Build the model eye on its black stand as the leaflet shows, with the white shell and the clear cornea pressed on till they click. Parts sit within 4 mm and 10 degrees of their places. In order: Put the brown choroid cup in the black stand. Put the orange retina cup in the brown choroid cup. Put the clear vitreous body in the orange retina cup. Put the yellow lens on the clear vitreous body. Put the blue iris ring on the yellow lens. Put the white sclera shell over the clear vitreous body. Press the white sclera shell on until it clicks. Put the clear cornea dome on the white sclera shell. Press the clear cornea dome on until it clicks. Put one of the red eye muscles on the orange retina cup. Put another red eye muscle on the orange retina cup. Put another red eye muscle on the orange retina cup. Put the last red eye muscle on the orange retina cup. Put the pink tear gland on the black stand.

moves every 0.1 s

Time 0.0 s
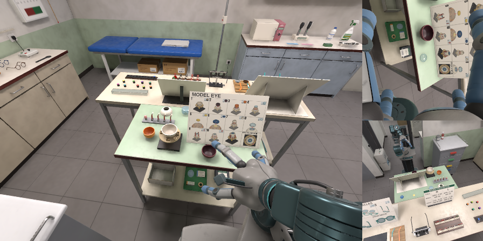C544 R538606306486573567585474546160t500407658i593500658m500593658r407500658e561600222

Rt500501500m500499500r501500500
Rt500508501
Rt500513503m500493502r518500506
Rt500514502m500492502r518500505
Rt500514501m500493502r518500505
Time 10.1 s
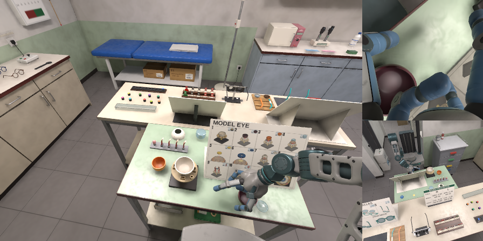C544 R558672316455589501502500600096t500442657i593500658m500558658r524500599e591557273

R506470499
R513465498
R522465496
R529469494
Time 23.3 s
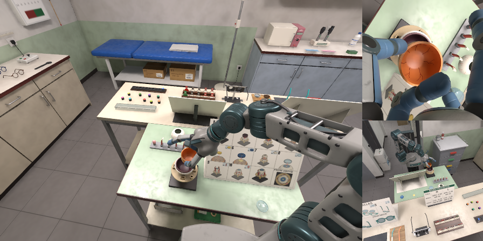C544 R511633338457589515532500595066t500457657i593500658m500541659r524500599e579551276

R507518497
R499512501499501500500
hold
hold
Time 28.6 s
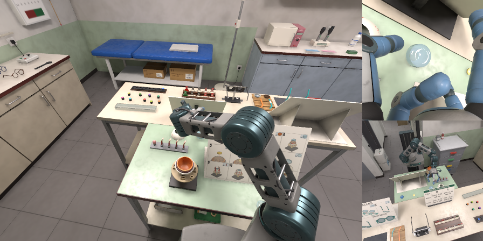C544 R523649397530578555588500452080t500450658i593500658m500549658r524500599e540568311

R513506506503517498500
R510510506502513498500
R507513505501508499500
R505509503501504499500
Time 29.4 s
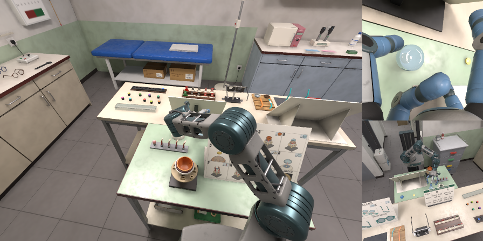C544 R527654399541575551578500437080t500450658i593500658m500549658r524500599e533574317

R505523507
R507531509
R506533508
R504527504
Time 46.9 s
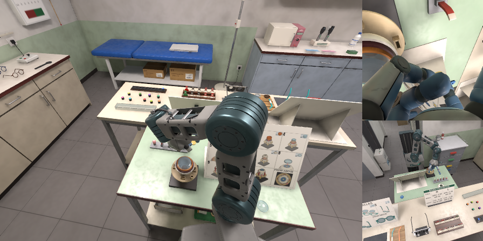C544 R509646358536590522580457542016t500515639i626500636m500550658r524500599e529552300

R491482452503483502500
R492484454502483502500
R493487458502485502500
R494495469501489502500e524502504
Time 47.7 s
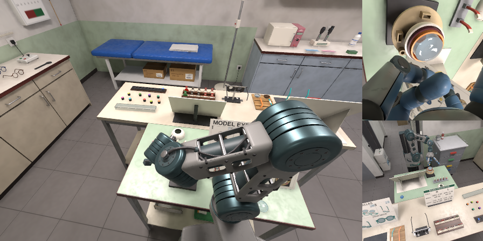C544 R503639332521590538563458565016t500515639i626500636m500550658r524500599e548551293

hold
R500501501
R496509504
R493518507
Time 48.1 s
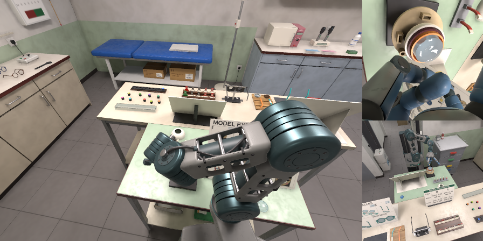C544 R502641332521590538563458565016t500515639i626500636m500550658r524500599e546551293

R493522507
R494521505
R497516502
R499511500e496501504
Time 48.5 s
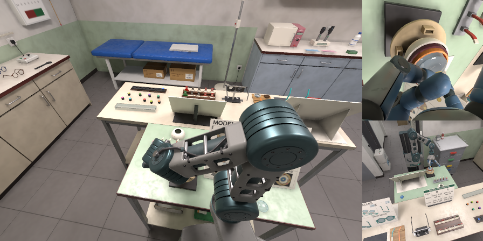C544 R500649334522590538563457565016t500515639i626500636m500550658r524500599e539550293

R500506500
hold
hold
hold
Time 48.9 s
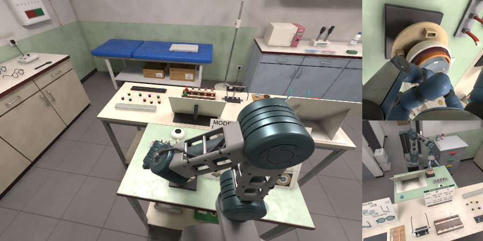C544 R500651334521590538563458565016t500515639i626500636m500550658r524500599e539551294

Rt500497504m500508501
Rt500494506
Rt500493507m500508501
Rt500492506m500508500
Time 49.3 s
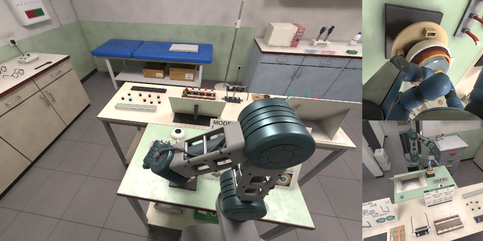C544 R500651335521590538563458565025t500512642i626500636m500557659r524500599e539551294

Rm500508500
Rt500493504m500508500
Rt500495503m500508500
Rt500496502m500507499
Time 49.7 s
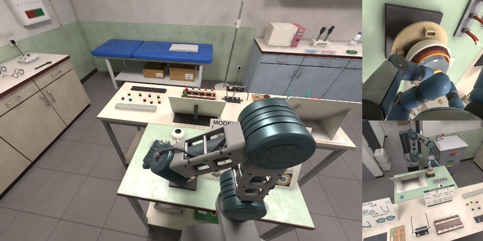C544 R500650334521590538563458565037t500510642i626500636m500566659r524500599e539551294

Rt500498502
Rt500500502
Rt500501502
Rt500502501
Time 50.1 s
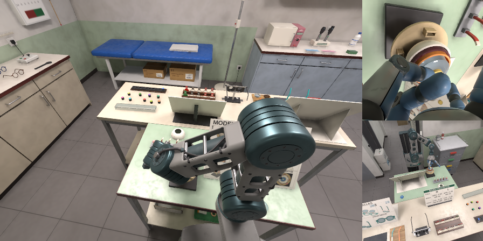C544 R500651334521590538563458565039t500512641i626500636m500571658r524500599e539551294

hold
Rt500499501
Rt500496501
R501494503t500495501
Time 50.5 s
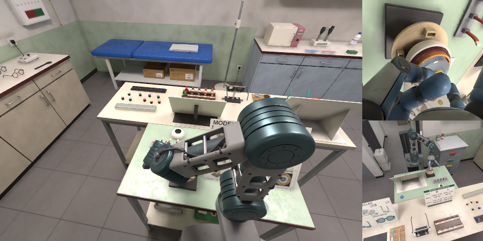C544 R500651334521590538563458565038t500514641i626500636m500571658r524500599e539551294

R501483507501501501500t500494502
R504475519502504502500t500499500
R507475535503508504500t500503499m500501500
R510478548504511505500t500505498
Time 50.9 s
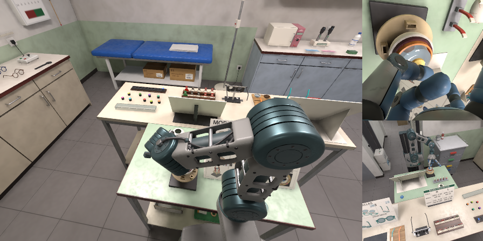C544 R501642343520590538568459560042t500510642i626500636m500571658r524500599e543550294

R512481552505513505500
R513483553505513504500
R515484553505514504500
R518485553505514504500
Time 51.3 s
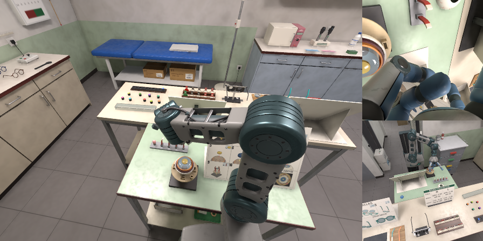C544 R507635365522589539581461543039t500513641i626500636m500571658r524500599e540551298

R521487552505515503500
R525489550504516503500m500501499
R529491548503517502500
R536493544502518502500
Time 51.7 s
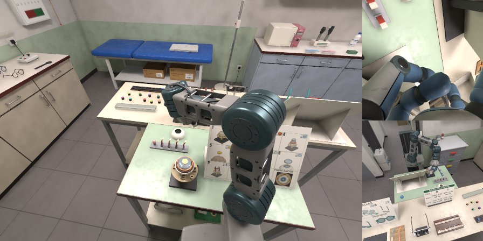C544 R518630385528589537590463522039t500514641i626500636m500572658r524500599e536553307

R541496538500519501500
R546500531499520501500
R549503525497519502500
R552507519496519502500
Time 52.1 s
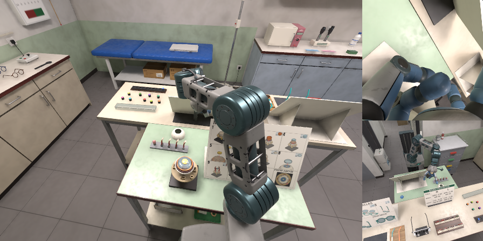C544 R537629399534590526594465496040t500514641i626500636m500572657r524500599e535558320

R554510514496519502500
R554514510497518502500
R555516506497517502500
R554519502497516502500
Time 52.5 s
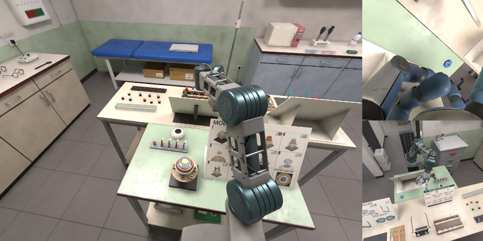C544 R560635403536593511591468473040t500514641i626500636m500572657r524500599e541563331

R553521500498515502500
R552523497499515502500
R552525495500515502500e534510508
R550526494500514502500e534510506
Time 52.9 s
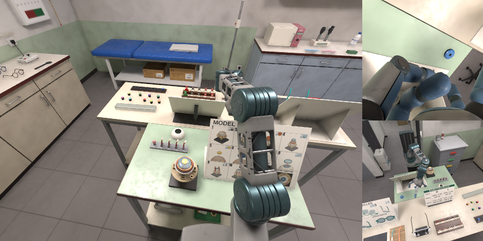C544 R579643402535594501585469457040t500514641i626500636m500572657r524500599e553568336

R549527493500513502500e533509505
R548528492501513501500
R548530491501513501500
R546531490501512501500
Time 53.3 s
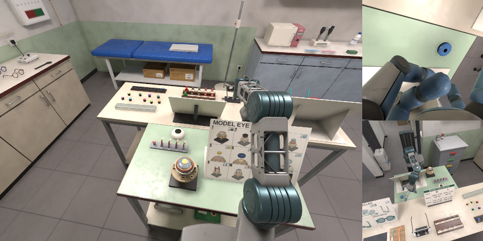C544 R602657398532594494573471439040t500514641i626500636m500572657r524500599e566572339

R544531491502511501500
R535528494502509501500
R524523497501506500500
R512515500501503500500
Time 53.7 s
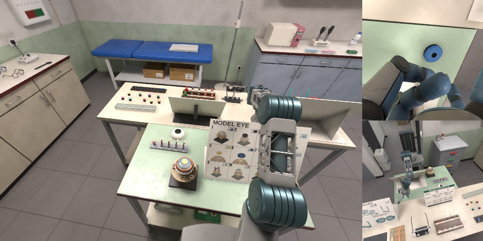C544 R616668395530595491565473429040t500514641i626500636m500572657r524500599e575578341

R504507500
hold
hold
hold
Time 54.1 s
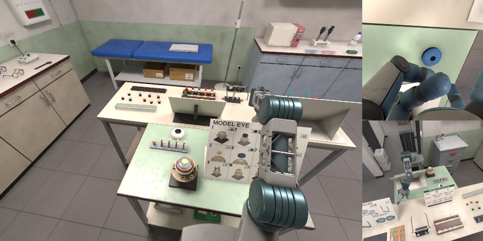C544 R618671395530595491564473428040t500514641i626500636m500572657r524500599e577579341

hold
R502509503
R505519506
R505526506
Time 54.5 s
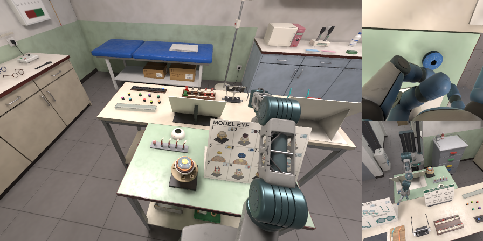C544 R619674396530595491564473428040t500514641i626500636m500572657r524500599e578582343

R504527504
R502522503
R501515501
R500507500
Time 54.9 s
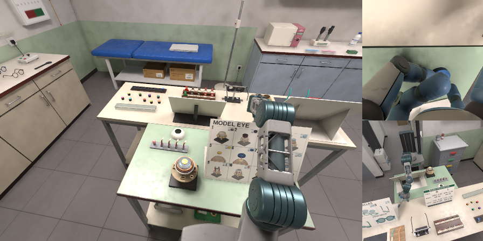C544 R620684397530595491564473428040t500514641i626500636m500572657r524500599e579587346

hold
R500500500
hold
Rm500491501
hold
